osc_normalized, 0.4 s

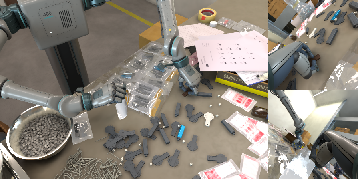R 587 99 876, 25 79 -57, 16 54 82, 0, tips 17 40 104, 20 51 102, 7 32 70, -8 29 64, -17 31 56. L 630 366 779, -1 2 -100, -96 -27 1, 0, tips 18 -35 104, 20 -60 105, 7 -33 76, -8 -29 68, -17 -31 61. Camera 1129 -127 1562, -60 29 -74, 48 88 -5

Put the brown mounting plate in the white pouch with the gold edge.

[0.000, 0.000, 0.000, 0.000, 0.000, 0.000, 1.00, 0.000, 0.000, 0.000, 0.000, 0.000, 0.000, 0.000, 0.000, 0.000, 0.000, 0.000, 0.000, 0.000, 0.000, 0.000, 0.002, 0.001, 0.032, 0.000, 0.000, 0.000, 1.00, 0.004, -0.025, -0.012, 0.002, 0.020, -0.018, 0.000, 0.000, -0.026, -0.004, 0.001, -0.025, 0.003, 0.001, -0.026]
